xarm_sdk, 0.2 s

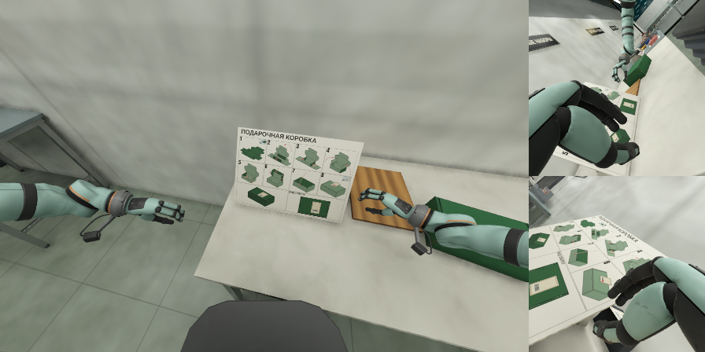R 432 -327 929, 47 42 -77, 56 54 63, 29, tips 13 18 104, 18 60 105, 4 61 105. L 359 250 962, 4 -50 -87, -7 86 -50, 24, tips 13 -21 104, 18 -58 105, 4 -58 106. Base. Head 0 43. Camera 119 -1 1410, 67 0 -74, 0 -100 0
right.set_servo_cartesian([431.6, -327.0, 928.9, 140.8, 1.0, 133.2])
right.set_gripper_position(310)
right.move_thumb(12.6, 18.4, 104.2)
right.move_index(17.8, 60.2, 105.0)
right.move_middle(3.7, 60.6, 105.0)
left.set_servo_cartesian([359.3, 249.9, 962.2, -150.0, -0.1, -175.5])
left.set_gripper_position(255)
left.move_thumb(12.6, -21.1, 104.4)
left.move_index(17.6, -57.6, 105.1)
left.move_middle(3.7, -58.2, 105.6)
base.move(0.0, 0.0, 0.0)
head.move(-0.1, 42.9)

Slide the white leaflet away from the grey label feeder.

right.set_servo_cartesian([463.0, -349.6, 916.0, 138.4, 0.2, 120.4])
right.set_gripper_position(325)
right.move_thumb(13.1, 17.5, 104.2)
right.move_index(17.7, 61.0, 105.0)
right.move_middle(3.7, 61.2, 104.9)
left.set_servo_cartesian([359.3, 250.0, 962.1, -150.1, -0.1, -175.5])
left.move_thumb(12.7, -20.6, 104.9)
left.move_index(17.6, -57.5, 105.5)
base.move(0.0, -0.1, 0.0)
